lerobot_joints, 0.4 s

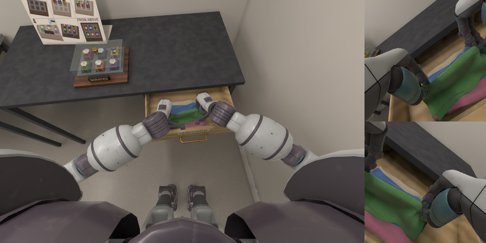R joints 18 43 -50 122 2 -61 51, 491 -102 800, 13 3 -99, 96 24 13, 0, tips 22 51 151, 30 70 153, 6 71 153. L joints 14 37 -52 125 -12 -76 64, 450 77 805, 13 0 -99, -99 -2 -13, 0, tips 21 -52 151, 29 -70 154, 6 -68 152. Torso joints 565. Base. Head 0 66. Camera 92 0 1522, 41 0 -91, 0 -100 0
{"right_j1.pos": 17.7, "right_j2.pos": 42.6, "right_j3.pos": -49.6, "right_j4.pos": 121.5, "right_j5.pos": 1.6, "right_j6.pos": -60.8, "right_j7.pos": 50.6, "right_grip.pos": 0, "right_thumb_x.pos": 22.1, "right_thumb_y.pos": 50.7, "right_thumb_z.pos": 150.8, "right_index_x.pos": 30.0, "right_index_y.pos": 70.2, "right_index_z.pos": 153.4, "right_middle_x.pos": 6.4, "right_middle_y.pos": 71.4, "right_middle_z.pos": 153.4, "left_j1.pos": 14.3, "left_j2.pos": 36.5, "left_j3.pos": -52.3, "left_j4.pos": 125.4, "left_j5.pos": -12.0, "left_j6.pos": -76.4, "left_j7.pos": 63.9, "left_grip.pos": 0, "left_thumb_x.pos": 21.2, "left_thumb_y.pos": -51.6, "left_thumb_z.pos": 151.3, "left_index_x.pos": 29.4, "left_index_y.pos": -69.6, "left_index_z.pos": 154.4, "left_middle_x.pos": 5.6, "left_middle_y.pos": -67.9, "left_middle_z.pos": 152.4, "t1.pos": 564.9, "forward.pos": 0.0, "left.pos": 0.0, "turn_left.pos": 0.0, "pan.pos": 0.0, "tilt.pos": 65.9}

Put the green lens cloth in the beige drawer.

{"right_j1.pos": 17.8, "right_j2.pos": 40.8, "right_j3.pos": -49.6, "right_j4.pos": 117.4, "right_j5.pos": -0.6, "right_j6.pos": -56.9, "right_j7.pos": 50.7, "right_grip.pos": 0, "right_thumb_x.pos": 23.7, "right_thumb_y.pos": 61.5, "right_thumb_z.pos": 146.7, "right_index_x.pos": 29.5, "right_index_y.pos": 61.5, "right_index_z.pos": 150.3, "right_middle_x.pos": 6.1, "right_middle_y.pos": 68.7, "right_middle_z.pos": 152.0, "left_j1.pos": 14.1, "left_j2.pos": 36.2, "left_j3.pos": -52.1, "left_j4.pos": 122.0, "left_j5.pos": -13.8, "left_j6.pos": -72.2, "left_j7.pos": 65.1, "left_grip.pos": 0, "left_thumb_x.pos": 23.3, "left_thumb_y.pos": -64.1, "left_thumb_z.pos": 146.6, "left_index_x.pos": 29.4, "left_index_y.pos": -58.2, "left_index_z.pos": 150.0, "left_middle_x.pos": 5.8, "left_middle_y.pos": -66.6, "left_middle_z.pos": 151.6, "t1.pos": 565.0, "forward.pos": -0.2, "left.pos": 0.0, "turn_left.pos": 0.0, "pan.pos": -0.2, "tilt.pos": 65.9}
